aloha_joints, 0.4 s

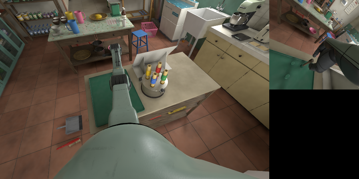R joints -1 60 36 -3 -59 4, 918 32 929, 0 0 -100, 100 -4 0, 18, tips 19 31 149, 20 82 150, 8 53 90, -13 48 80. Torso joints 613. Base. Head -9 54. Camera 102 -12 1584, 58 -10 -81, -16 -99 0
[-0.025, 1.055, 0.620, -0.046, -1.035, 0.073, 0.15, 0.019, 0.031, 0.149, 0.020, 0.082, 0.150, 0.008, 0.053, 0.090, -0.013, 0.048, 0.080, 0.613, 0.000, 0.000, 0.000, -0.164, 0.942]

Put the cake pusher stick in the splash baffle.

[-0.025, 1.053, 0.576, -0.048, -0.986, 0.076, 0.06, 0.020, 0.037, 0.149, 0.021, 0.073, 0.150, 0.008, 0.053, 0.090, -0.013, 0.049, 0.080, 0.613, 0.000, 0.000, 0.000, -0.162, 0.942]
